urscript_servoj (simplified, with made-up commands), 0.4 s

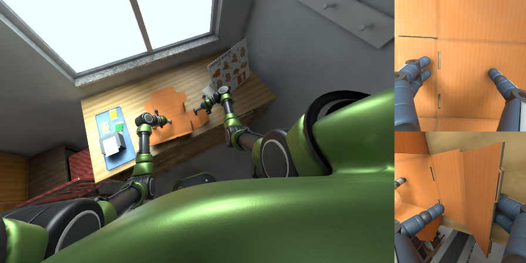R joints 14 23 58 65 -103 74, 568 -179 819, -2 48 -88, 6 -88 -48, 48, tips 0 -33 129, 12 32 131, -12 32 130. L joints -8 8 85 37 -73 88, 575 95 801, 30 4 -95, 2 -100 -3, 97, tips 0 57 145, 12 -57 147, -12 -57 146. Torso joints 664. Base. Camera 88 -18 1646, 39 -12 -91, -29 -96 0
right: servoj([0.2489, 0.3987, 1.0085, 1.1398, -1.7908, 1.2907])
right: rq_move(159)
right: set_thumb([0.000, -0.033, 0.129])
right: set_index([0.012, 0.032, 0.131])
right: set_middle([-0.012, 0.032, 0.130])
left: servoj([-0.1475, 0.1326, 1.4818, 0.6410, -1.2675, 1.5389])
left: rq_move(59)
left: set_thumb([0.000, 0.057, 0.145])
left: set_index([0.012, -0.057, 0.147])
left: set_middle([-0.012, -0.057, 0.146])
set_torso([0.664])
set_base([0.000, 0.000, 0.0000])

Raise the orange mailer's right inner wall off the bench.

right: servoj([0.1156, 0.2460, 1.4080, 1.2330, -1.7243, 1.4791])
right: set_thumb([0.000, -0.033, 0.130])
left: servoj([-0.1556, 0.1366, 1.4547, 0.6223, -1.2581, 1.5315])
left: rq_move(50)
left: set_thumb([0.000, 0.061, 0.146])
left: set_middle([-0.012, -0.056, 0.147])
